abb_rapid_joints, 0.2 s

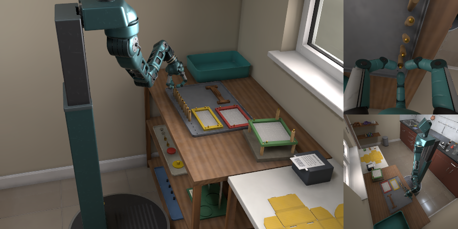R joints -59 36 73 -39 -97 -112, 395 397 58, 0 -1 -100, -95 30 0, 21, tips 0 -18 137, 16 9 137, -17 10 137. Torso joints 618. Base. Camera -92 -1473 1056, 21 83 -52, 97 -24 0
MoveAbsJ [-59.4,35.9,73.2,-39.2,-96.6,-112.3], vmax, fine, tool0;
g_MoveTo 21.2;
Set_thumb [0.0,-18.2,136.7];
Set_index [16.4,9.4,136.8];
Set_middle [-17.0,9.8,136.6];
Set_torso [617.6];
Set_base [0.0,0.0,0.0];

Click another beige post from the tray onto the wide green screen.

MoveAbsJ [-59.3,35.2,70.3,-39.0,-93.8,-110.1], vmax, fine, tool0;
g_MoveTo 13.3;
Set_thumb [0.0,-14.3,136.7];
Set_index [11.5,6.5,136.7];
Set_middle [-13.1,6.9,136.6];
Set_base [0.3,0.0,0.0];
